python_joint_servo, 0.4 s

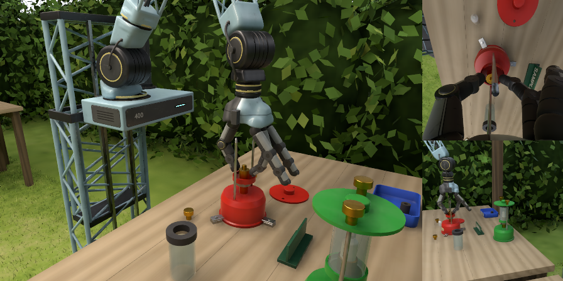R joints -10 26 -21 126 18 31 -25, 564 -73 140, 0 0 -100, 100 1 0, 28, tips 0 -28 175, 30 114 166, 0 24 177, -30 114 166. Torso joints 569. Camera 876 -686 426, -53 79 -31, 83 56 0
arm.servo_j([-0.171, 0.450, -0.366, 2.201, 0.307, 0.540, -0.435])
arm.gripper.move(0.028)
arm.move_thumb(0.000, -0.028, 0.175)
arm.move_index(0.030, 0.114, 0.166)
arm.move_middle(0.000, 0.024, 0.177)
arm.move_ring(-0.030, 0.114, 0.166)
torso.move(0.569)

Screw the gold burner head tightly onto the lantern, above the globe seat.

arm.servo_j([0.007, 0.428, -0.161, 2.203, 0.146, 0.524, -1.112])
arm.gripper.move(0.024)
arm.move_thumb(0.000, -0.026, 0.176)
arm.move_index(0.030, 0.125, 0.157)
arm.move_middle(0.000, 0.020, 0.178)
arm.move_ring(-0.030, 0.124, 0.157)
